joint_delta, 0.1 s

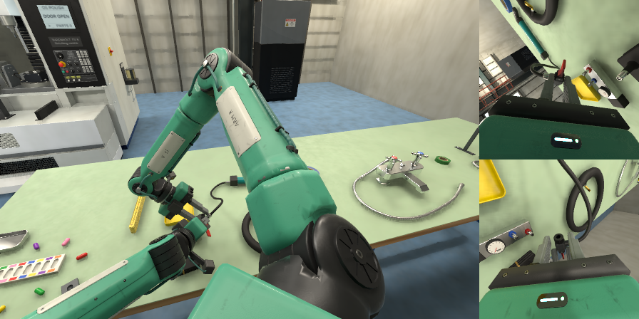R joints -57 139 17 103 -61 85 81, 420 -453 110, -64 -31 -70, -50 -52 69, 34. L joints 75 -18 -104 84 -153 32 -69, 395 -428 110, 18 -85 -50, 52 51 -69, 20. Torso joints 628. Camera 95 -83 640, 37 -75 -55, -90 -44 0

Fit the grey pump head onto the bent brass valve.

R502502502499503503500500 L502501500502502500500480
